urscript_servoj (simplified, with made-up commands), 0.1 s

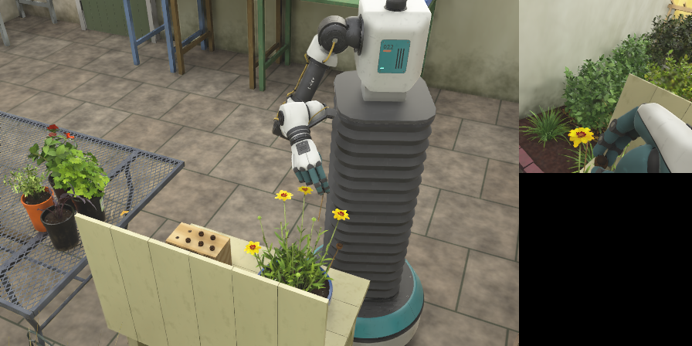R joints 5 24 131 32 -71 24, 478 -216 395, 32 38 -87, 94 1 35, 7, tips 15 35 124, 23 59 125, 6 57 125, -10 42 56, -22 41 51. Torso joints 446. Base. Camera 1596 -292 1269, -80 -7 -59, -7 100 -2
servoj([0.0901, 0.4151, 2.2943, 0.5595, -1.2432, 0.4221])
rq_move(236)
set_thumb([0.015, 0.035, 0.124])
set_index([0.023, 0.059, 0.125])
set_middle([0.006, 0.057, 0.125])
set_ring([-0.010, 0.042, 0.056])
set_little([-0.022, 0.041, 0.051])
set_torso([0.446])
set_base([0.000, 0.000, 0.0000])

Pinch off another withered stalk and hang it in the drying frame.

servoj([0.1040, 0.6067, 2.3368, 0.5840, -1.2261, 0.6424])
rq_move(255)
set_thumb([0.016, 0.051, 0.118])
set_index([0.023, 0.051, 0.122])
set_middle([0.006, 0.049, 0.122])
set_ring([-0.010, 0.042, 0.057])
set_little([-0.021, 0.041, 0.051])
